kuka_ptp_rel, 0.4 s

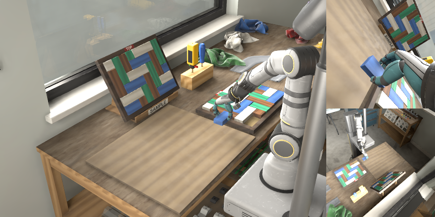R joints -9 -5 -41 136 40 18 -73, 388 -153 91, -1 -12 -99, 100 4 -2, 36, tips 13 15 104, 18 64 105, 3 64 105. Torso joints 482. Base. Camera -298 1031 959, 55 -65 -52, -78 -63 -3

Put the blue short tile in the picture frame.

PTP_REL {A1 11.59, A2 12.28, A3 -11.74, A4 -3.29, A5 28.82, A6 22.63, A7 -36.98}
GRIP(21.4)
